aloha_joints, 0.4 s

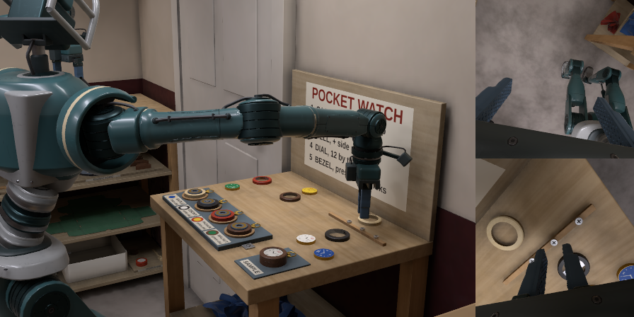R joints 101 56 -117 51 -74 81 -140, 528 -532 58, -1 0 -100, -74 -67 0, 22. L joints 13 115 23 125 -48 102 -138, 264 322 289, 0 0 -100, 0 -100 0, 110. Torso joints 367. Base. Camera -551 -1231 564, 67 69 -29, 72 -70 -1
[0.221, 2.016, 0.396, 2.182, -0.838, 1.775, -2.410, 1.00, 1.770, 0.974, -2.044, 0.894, -1.285, 1.410, -2.441, 0.20, 0.367, 0.000, 0.000, 0.000]

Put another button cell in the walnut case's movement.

[0.219, 2.017, 0.397, 2.181, -0.838, 1.774, -2.411, 1.00, 1.751, 0.968, -2.042, 0.889, -1.286, 1.390, -2.439, 0.20, 0.367, 0.000, 0.000, 0.000]
